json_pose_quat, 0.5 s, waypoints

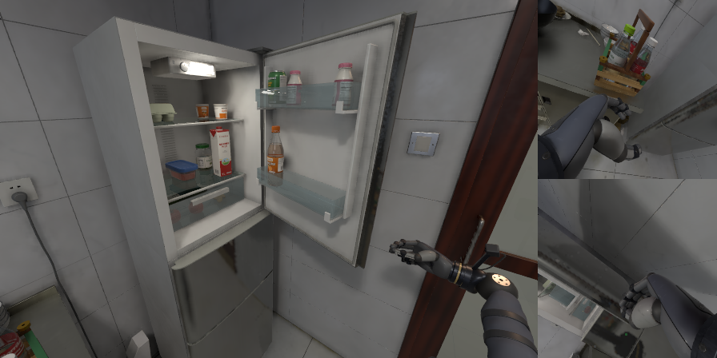R 277 -678 329, 71 71 0, 71 -71 1, 0, tips 15 43 122, 23 53 124, 6 52 123, -10 40 64, -21 39 57. L 426 152 133, 38 -77 -51, -81 -54 21, 57, tips 15 -11 125, 24 -82 126, 6 -83 126, -10 -40 66, -22 -39 59. Base. Head -39 20. Camera 122 -59 749, 73 -59 -35, -63 -77 0
{"right": {"position": [0.277, -0.678, 0.329], "rotation": [0.267, -0.653, -0.274, -0.654], "gripper": 0.000, "thumb": [0.015, 0.043, 0.122], "index": [0.023, 0.053, 0.124], "middle": [0.006, 0.052, 0.123], "ring": [-0.010, 0.040, 0.064], "little": [-0.021, 0.039, 0.057]}, "left": {"position": [0.426, 0.152, 0.133], "rotation": [0.309, 0.789, -0.366, 0.384], "gripper": 0.057, "thumb": [0.015, -0.011, 0.125], "index": [0.024, -0.082, 0.126], "middle": [0.006, -0.083, 0.126], "ring": [-0.010, -0.040, 0.066], "little": [-0.022, -0.039, 0.059]}, "base": [0.000, 0.000, 0.000], "head": [-0.684, 0.356]}

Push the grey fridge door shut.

{"right": {"position": [0.349, -0.717, 0.296], "rotation": [0.242, -0.665, -0.241, -0.664], "gripper": 0.004, "thumb": [0.015, 0.038, 0.125], "index": [0.024, 0.057, 0.125], "middle": [0.006, 0.057, 0.125], "ring": [-0.010, 0.041, 0.066], "little": [-0.020, 0.038, 0.059]}, "left": {"thumb": [0.015, -0.010, 0.125], "index": [0.024, -0.083, 0.126], "little": [-0.021, -0.039, 0.059]}}
